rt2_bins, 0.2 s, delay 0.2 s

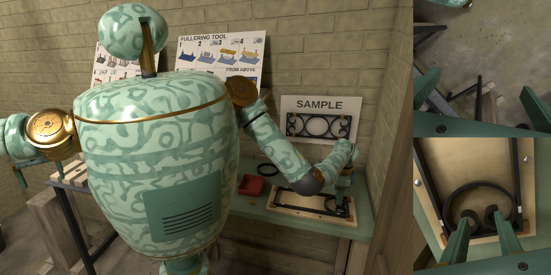R -39 -632 52, -2 0 -100, 73 -68 -2, 34. L 334 387 260, 0 0 -100, 0 100 0, 110. Base. Camera -638 107 741, 85 -31 -42, -38 -92 -9

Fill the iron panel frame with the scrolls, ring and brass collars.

0 164 140 129 129 128 173 183 128 128 128 128 128 128 0 128 128 128
